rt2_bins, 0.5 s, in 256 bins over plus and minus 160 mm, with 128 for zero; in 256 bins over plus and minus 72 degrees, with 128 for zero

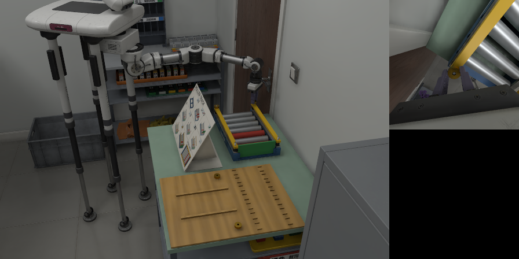R 892 205 112, 0 0 -100, -21 -98 0, 27. Base. Camera 1231 -1741 1169, -29 79 -54, 94 33 -2

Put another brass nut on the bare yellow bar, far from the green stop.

0 129 128 129 129 128 80 211 128 128 128
